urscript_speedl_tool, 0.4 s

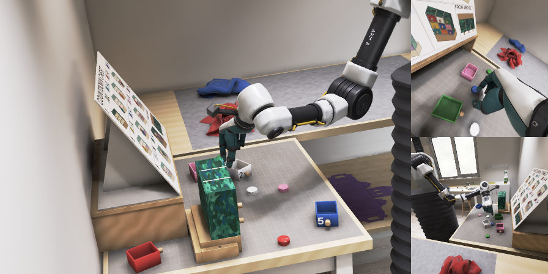R -21 688 1425, -20 98 -6, -32 0 95, 11, tips 15 28 125, 16 65 126, 7 43 74, -10 40 66, -21 39 60. Base. Camera 772, -5 40 92, 99 11 0

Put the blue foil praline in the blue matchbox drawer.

speedl(in_tool([0.000, 0.076, 0.009, 0.05, -0.32, -0.25]), a=5)
rq_move(202)
set_thumb([-0.001, -0.014, 0.000])
set_index([-0.001, 0.013, 0.000])
set_middle([0.000, 0.000, 0.000])
set_ring([0.000, 0.000, 0.000])
set_little([0.000, 0.000, 0.000])
set_base([0.000, 0.000, 0.000])
